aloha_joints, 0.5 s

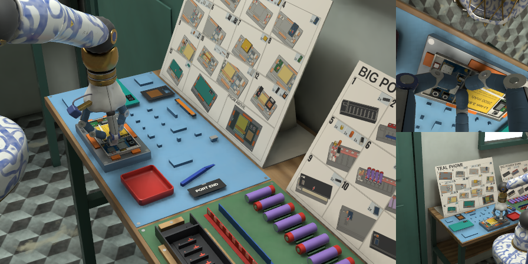R joints -88 -54 -98 132 -65 61 -41, 354 -150 39, 1 1 -100, 31 95 1, 12, tips 0 -16 131, 11 7 131, -12 7 131. Torso joints 479. Base. Camera -206 -1054 717, 57 62 -53, 73 -68 0
[-1.539, -0.940, -1.706, 2.309, -1.141, 1.064, -0.708, 0.09, 0.000, -0.016, 0.131, 0.011, 0.007, 0.131, -0.012, 0.007, 0.131, 0.479, 0.000, 0.000, 0.000]

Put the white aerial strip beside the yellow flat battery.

[-1.542, -0.940, -1.711, 2.308, -1.145, 1.065, -0.708, 0.09, 0.000, -0.014, 0.133, 0.013, 0.007, 0.133, -0.013, 0.007, 0.133, 0.479, 0.000, 0.000, 0.000]
